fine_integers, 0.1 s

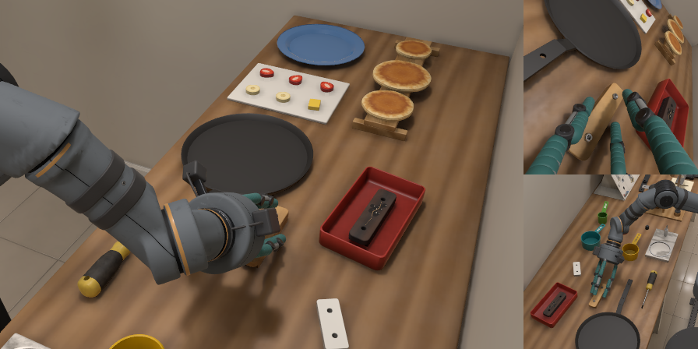R 529 243 38, 3 78 -63, 2 63 78, 50. Camera 758 -301 647, -30 70 -65, 91 40 1
52885,24339,3777,479,28148,13465,5050

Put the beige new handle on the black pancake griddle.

52875,24309,3252,494,28139,13446,5050
